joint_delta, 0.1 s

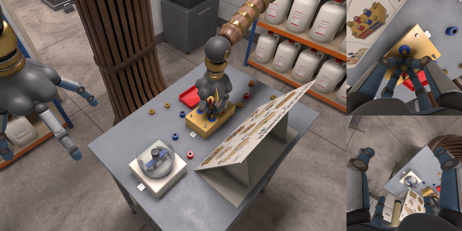R joints 107 106 -84 117 107 -88 -73, 412 -628 372, 0 0 -100, 10 99 0, 195, tips 0 -110 179, 109 0 179, 0 109 179, -109 0 179. L joints 8 88 -109 100 -96 72 -1, 553 -130 82, 0 1 -100, -8 -100 -1, 13, tips 0 16 178, 16 0 178, 0 -17 178, -17 0 178. Torso joints 403. Base. Camera 868 -687 816, -43 46 -78, 76 65 -5

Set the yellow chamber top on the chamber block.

Rt500500500i500500500m500500500 L500499499499498499500487t500488493i482500489m500518489r517501490 B500500500
